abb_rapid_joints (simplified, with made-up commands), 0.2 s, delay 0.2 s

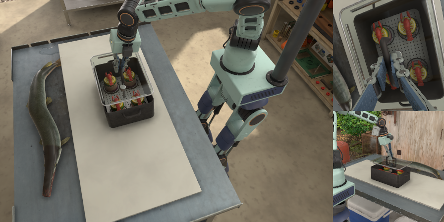R joints -55 37 -77 109 35 50 57, 520 -82 209, 20 -22 -96, -98 1 -20, 11. Torso joints 429. Base. Camera 609 697 957, -21 -56 -81, -94 33 1
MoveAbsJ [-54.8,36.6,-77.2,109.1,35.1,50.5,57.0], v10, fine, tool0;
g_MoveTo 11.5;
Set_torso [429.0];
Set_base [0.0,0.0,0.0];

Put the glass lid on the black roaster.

MoveAbsJ [-53.5,36.8,-75.8,109.2,35.5,50.5,56.5], v50, fine, tool0;
g_MoveTo 0.0;
Set_base [0.0,-0.1,0.0];
